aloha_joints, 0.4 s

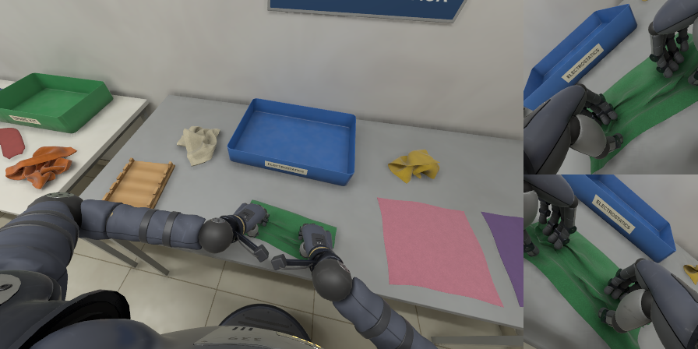R joints 0 28 -53 128 -18 -77 60, 364 -67 21, 13 9 -99, 99 3 13, 22, tips 15 28 124, 21 65 126, 4 66 125, -12 66 121, -28 68 109. L joints 44 45 -93 126 0 -63 80, 391 67 22, 9 -12 -99, -93 35 -13, 23, tips 15 -28 124, 21 -66 125, 4 -66 125, -12 -66 122, -27 -68 109. Torso joints 788. Base. Head 10 52. Camera 124 13 642, 60 11 -79, 17 -98 0
[0.775, 0.783, -1.625, 2.191, -0.005, -1.094, 1.398, 0.24, 0.015, -0.028, 0.124, 0.021, -0.066, 0.125, 0.004, -0.066, 0.125, -0.012, -0.066, 0.122, -0.027, -0.068, 0.109, -0.004, 0.485, -0.918, 2.239, -0.321, -1.339, 1.040, 0.23, 0.015, 0.028, 0.124, 0.021, 0.065, 0.126, 0.004, 0.066, 0.125, -0.012, 0.066, 0.121, -0.028, 0.068, 0.109, 0.788, 0.000, 0.000, 0.000, 0.175, 0.909]

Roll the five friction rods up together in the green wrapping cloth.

[0.846, 0.785, -1.625, 2.230, 0.137, -1.142, 1.364, 0.30, 0.015, -0.025, 0.124, 0.021, -0.069, 0.125, 0.004, -0.069, 0.125, -0.012, -0.069, 0.122, -0.028, -0.071, 0.109, 0.029, 0.472, -0.886, 2.292, -0.216, -1.446, 0.988, 0.29, 0.015, 0.026, 0.124, 0.021, 0.068, 0.126, 0.004, 0.069, 0.125, -0.012, 0.068, 0.121, -0.027, 0.070, 0.109, 0.788, 0.000, 0.000, 0.000, 0.177, 0.909]
